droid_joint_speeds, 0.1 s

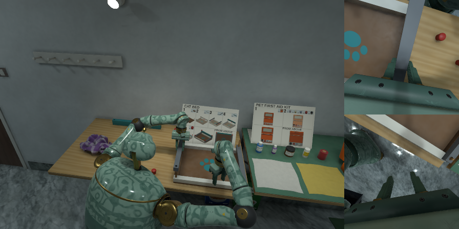R joints 157 66 -99 114 -117 144 -74, 454 -320 978, 0 -1 -100, 94 -35 0, 46. L joints 133 12 -90 70 -104 125 -132, 579 26 928, -19 -9 -98, -49 87 1, 29. Torso joints 93. Base. Camera -308 -621 1834, 67 54 -51, 63 -78 0

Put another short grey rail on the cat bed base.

[0.01, 0.00, 0.00, 0.01, 0.00, 0.00, 0.00, 0.58, -0.15, 0.05, 0.02, 0.15, -0.03, -0.16, 0.15, 1.00, 0.000, 0.000, 0.000, 0.00]
